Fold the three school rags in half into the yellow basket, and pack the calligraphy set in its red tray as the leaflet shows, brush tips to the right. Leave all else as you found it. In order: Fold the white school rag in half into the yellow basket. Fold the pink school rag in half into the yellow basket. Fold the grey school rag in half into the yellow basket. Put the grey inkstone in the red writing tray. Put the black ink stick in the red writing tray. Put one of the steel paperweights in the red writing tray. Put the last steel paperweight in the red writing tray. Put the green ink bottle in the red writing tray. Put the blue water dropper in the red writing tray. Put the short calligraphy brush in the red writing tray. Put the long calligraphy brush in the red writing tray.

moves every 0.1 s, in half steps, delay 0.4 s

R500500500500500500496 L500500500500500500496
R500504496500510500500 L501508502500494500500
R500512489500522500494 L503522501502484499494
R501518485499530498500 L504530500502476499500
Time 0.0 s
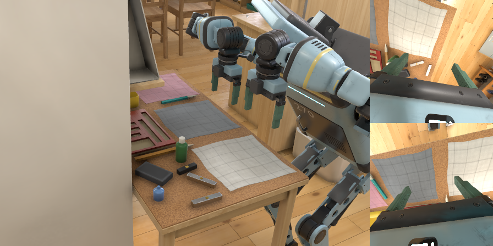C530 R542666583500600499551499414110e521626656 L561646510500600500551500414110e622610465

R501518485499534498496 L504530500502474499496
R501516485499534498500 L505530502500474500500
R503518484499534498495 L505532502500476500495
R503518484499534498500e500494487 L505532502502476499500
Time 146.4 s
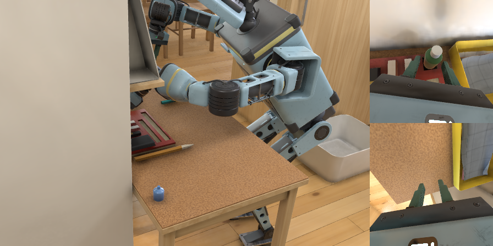C530 R469671675479598496414480453035e492636751 L442690589428568489484499599054e539648542

hold
L534492487499498498500
L567482473500496496500
L578478464500496496500
L577482461500496496500e556480456
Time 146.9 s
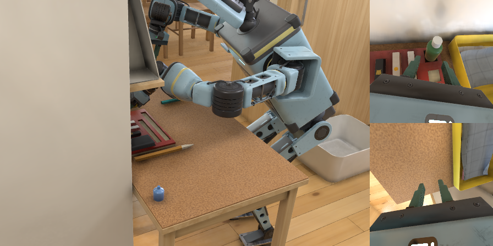C530 R469671675479598497414480453035e492636751 L445689590428568489484499599054e540648541

L570484453502494495500
L563486445502494495500
L559490435502494495500
L557492430502494493500
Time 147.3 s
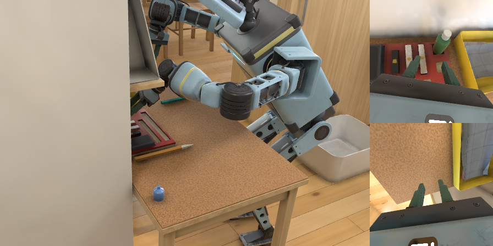C530 R469671675479598496414480453035e492636751 L459685584430570487482499598054e551645532

L557494423502492493500
L559494418502492493500e582496469
L558496416502494493500e589498471
L557496417502494493500e586500479
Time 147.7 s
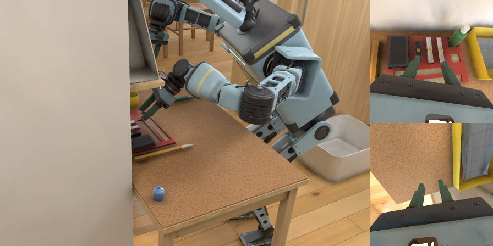C530 R469671675479598496414480453035e492636751 L473683571433573486477498597054e566644523

L555498418502492493500
L551498419502492495500
L545504419502492493500
L538504418502494493500
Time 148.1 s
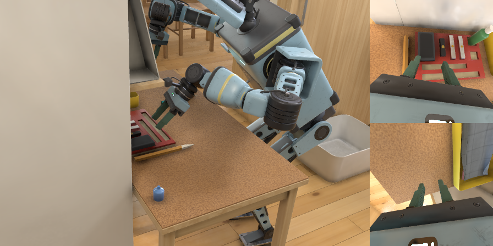C530 R469672675479598497414480453035e492636751 L486682553437576483472499596054e585645517

L532506413500494496500
L529508410500494496500
L522510411502494495500
L515510409502494495500
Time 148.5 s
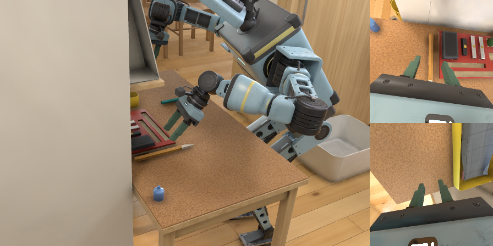C530 R469671675479598496414480453035e492636751 L497681533443580481467498594054e601646515

L510512413500494496500
L505512421500494496500
L499512434500494496500
L494512445500494496500
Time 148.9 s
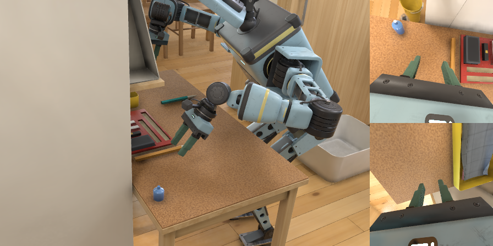C530 R469671675479598496414480453035e492636751 L502683515446582480463498593054e608648515

L488510455
L483510461
L480512465
L480512469
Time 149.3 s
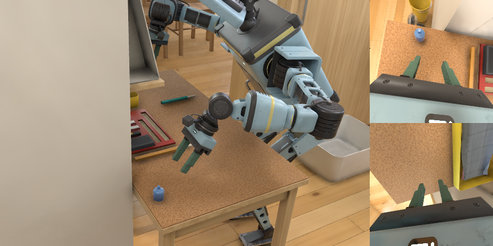C530 R469671675479598497414480453035e492636751 L503686499450584478459499591054e607648515

L477512472e474494499
L476512477
L484506487
hold
